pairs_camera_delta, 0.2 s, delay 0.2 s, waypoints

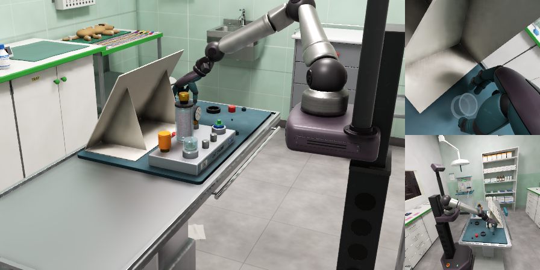R -69 -121 1865, -1 93 37, -100 -4 9, 51, tips 15 14 124, 24 80 125, 7 80 125, -10 40 65, -21 39 59. Base. Camera 635, 0 -93 -37

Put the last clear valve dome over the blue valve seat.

position x=+0 y=+7 z=+2 rotation rx=+0.0 ry=+0.0 rz=+0.0 grip=-1 thumb thumb_x=+0 thumb_y=+0 thumb_z=+0 index index_x=+0 index_y=+0 index_z=+0 middle middle_x=+0 middle_y=+0 middle_z=+0 ring ring_x=+0 ring_y=+0 ring_z=-1 little little_x=+0 little_y=+0 little_z=+0 | base forward=+0 left=+0 turn_left=+0.0
